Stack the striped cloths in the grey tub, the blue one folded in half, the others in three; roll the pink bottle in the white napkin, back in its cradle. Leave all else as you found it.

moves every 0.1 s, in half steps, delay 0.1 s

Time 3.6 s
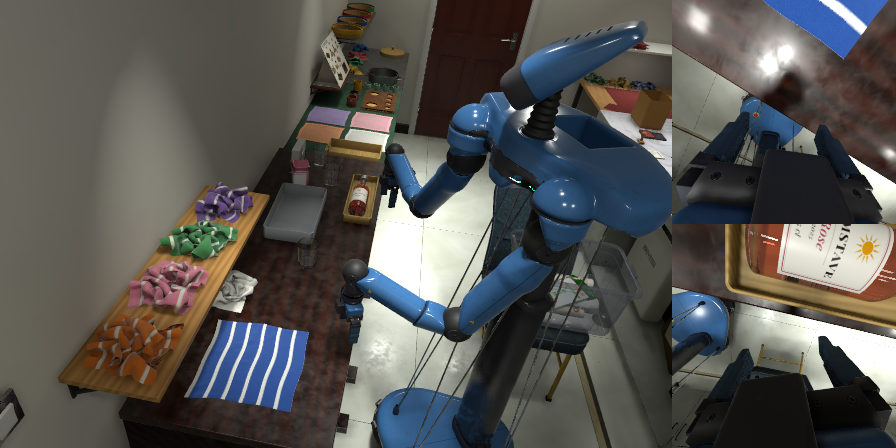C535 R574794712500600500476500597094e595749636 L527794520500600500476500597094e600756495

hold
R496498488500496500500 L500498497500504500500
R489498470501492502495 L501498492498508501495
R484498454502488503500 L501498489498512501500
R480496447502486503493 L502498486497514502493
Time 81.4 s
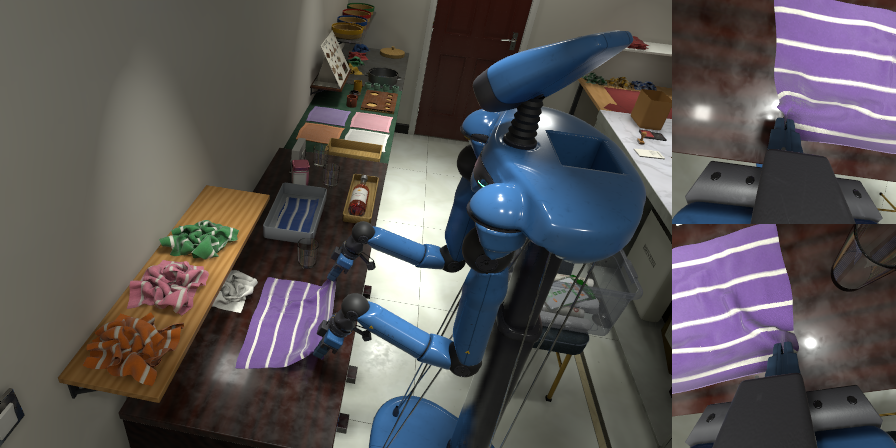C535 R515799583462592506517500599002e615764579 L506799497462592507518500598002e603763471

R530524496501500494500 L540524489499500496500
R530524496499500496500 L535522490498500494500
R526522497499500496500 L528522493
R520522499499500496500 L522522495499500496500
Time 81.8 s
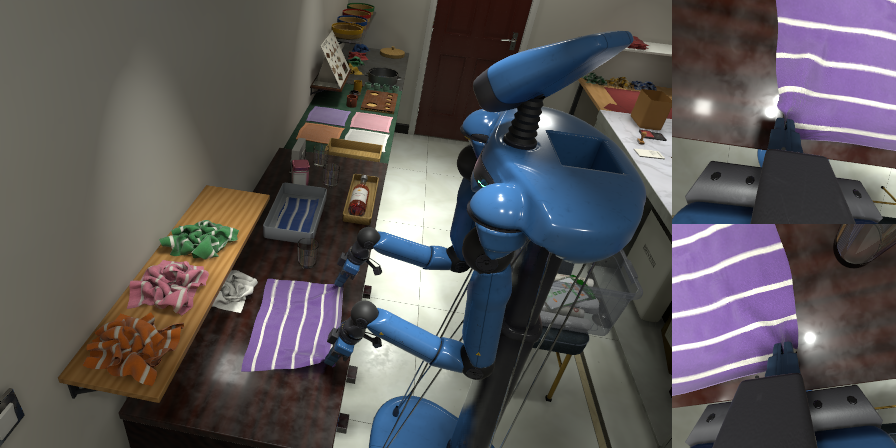C535 R521803583465593506517500599002e619764579 L513803495465594507518500598002e609763469

R513520500499500496500 L515520496499500496500
R510518500 L510518497499500496500
R507518499500500497500 L507518497499500496500
R507516499501498494500 L506516498
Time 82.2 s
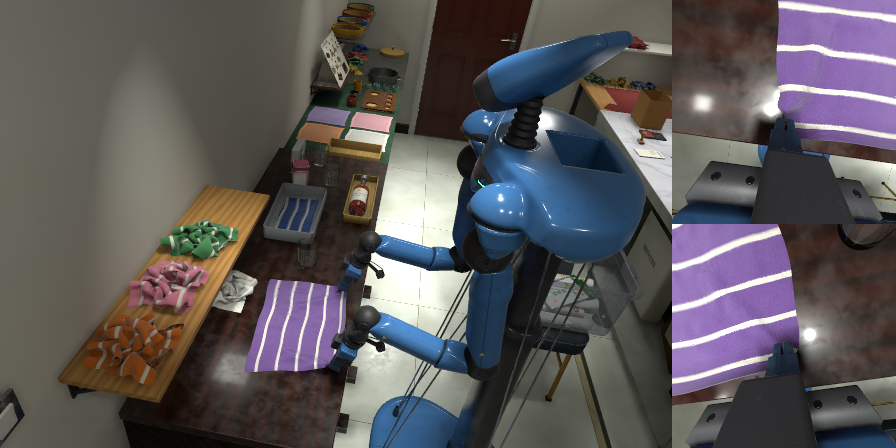C535 R524808582467594505517500599002e622763579 L516808495468595506518499598002e611762468

R504512499 L506512498499498498500
R503510500 L504510499499500498500
L502506499499500498500
hold
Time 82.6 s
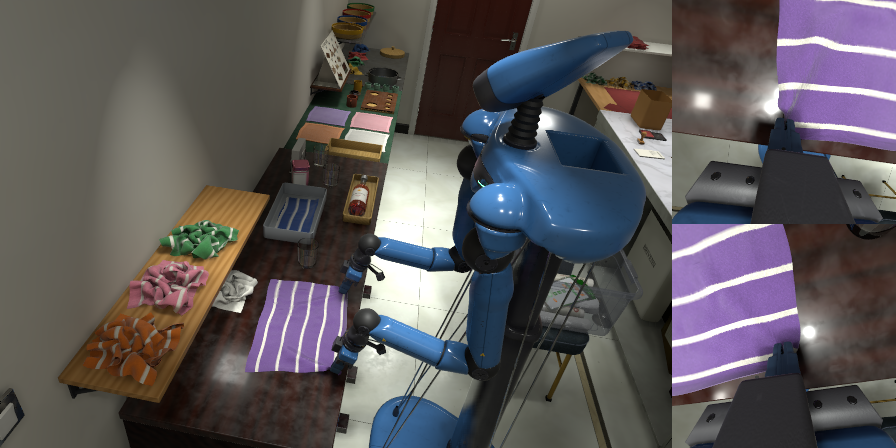C535 R525810582469595505516500599002e622763579 L518811495470595506518500598002e612762468

hold
R498500504500500500513 L498498497500500500513
R496500508500500500527 L493498495500500500527
R496498511 L491498492
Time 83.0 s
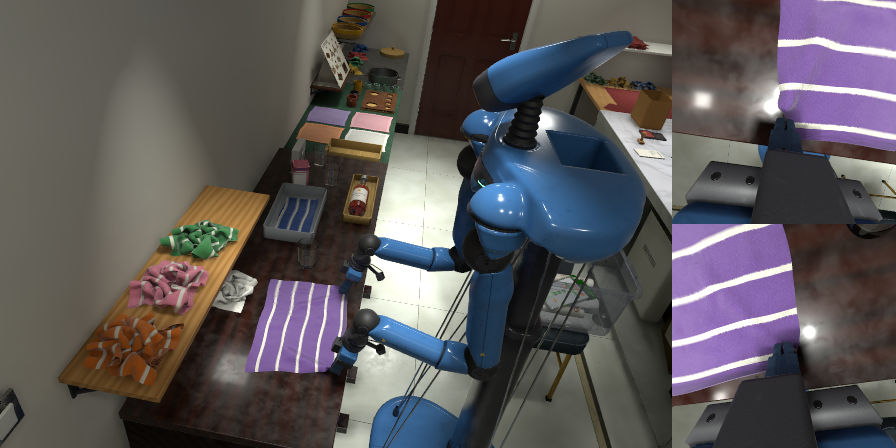C535 R524811582469595505516500599002e622763579 L517810494470595506518499598002e611762468

R494498512502500499540 L491500489500500500540
R495498509500500500527 L492500493500500500540
R497498505 L492498496498500501530
R497490502 L495490497
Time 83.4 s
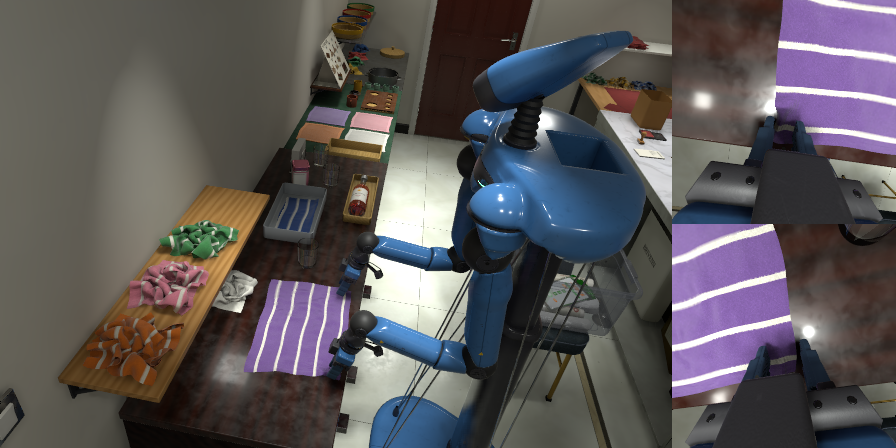C535 R523810585470595505517500599044e621763579 L515810493470595506518499598035e610762469

R497482502 L497480500500500500500
R498472501 L498470501
R497462500 L497462500
R497456500 L497458500
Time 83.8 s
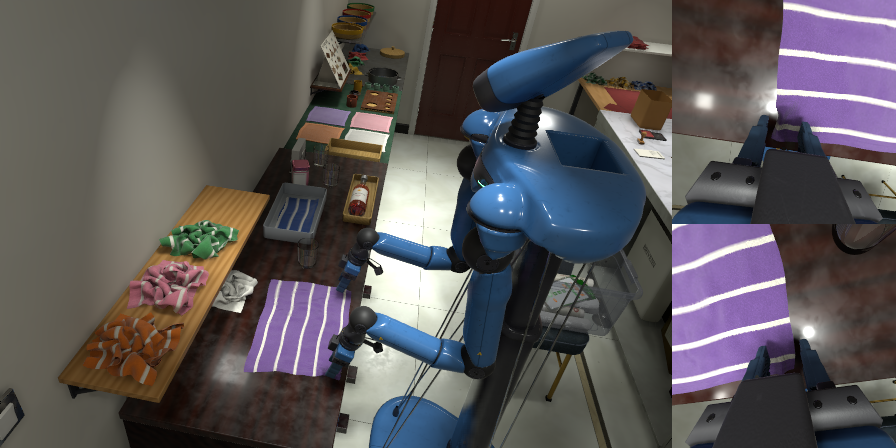C535 R523806585469595505517500599044e620764579 L515805493470595506518500598044e609763470

R497458500 L498458501
R498466501 L498466501
R500474500 L498474501
R500486500 L498484501
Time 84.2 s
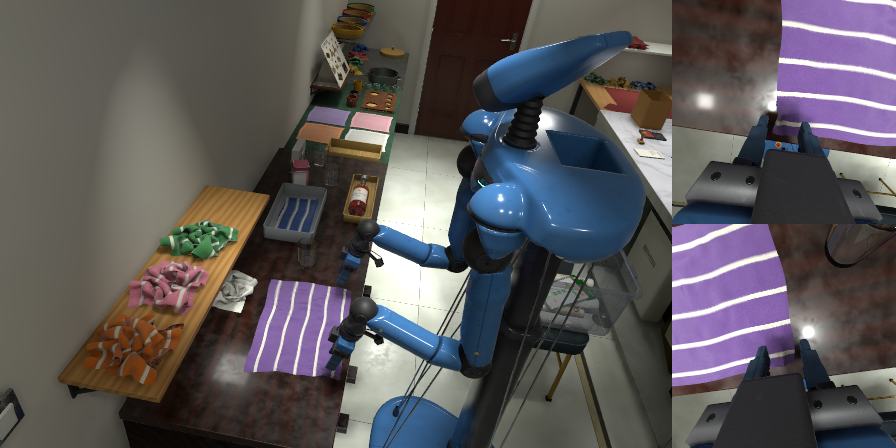C535 R522797585469595505516500599044e617764579 L514797493470595506518500598044e606763470

hold
hold
hold
R499500496502498499497 L487500513500496500500
R497500490500494497500 L473500527500492500497
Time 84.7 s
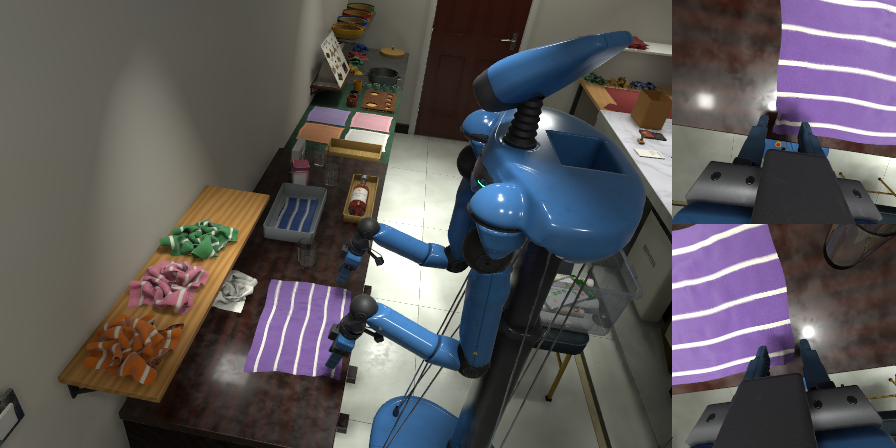C535 R522796585469595505516500599044e617764579 L514796493470595506518500598044e606763470

R497500487500490497500 L463502537500490500500
R498500484500488497500 L457502542500488503500
R498500481500486497500 L452500549500488503500
R498500481500486497496 L450500553500486503500
